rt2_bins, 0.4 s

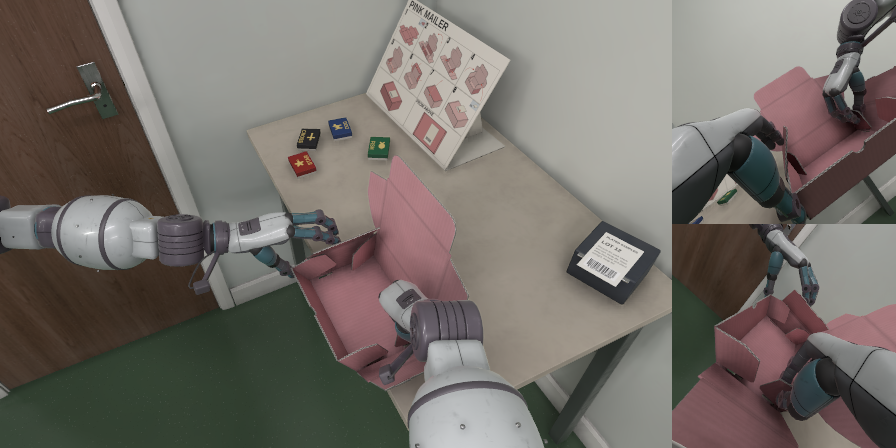R 758 -85 52, 25 1 -97, 24 97 7, 0, tips 20 47 152, 29 64 153, 3 63 153. L 713 156 90, 58 -26 -78, -70 33 -63, 103, tips 21 4 154, 29 -119 155, 6 -122 155. Base. Camera 390 -424 864, 39 57 -72, 78 -62 -7

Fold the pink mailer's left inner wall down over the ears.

0 128 128 128 128 128 128 255 128 128 128 128 128 128 128 128 128 130 126 129 131 134 114 49 128 124 129 128 131 128 128 129 128 128 128 128
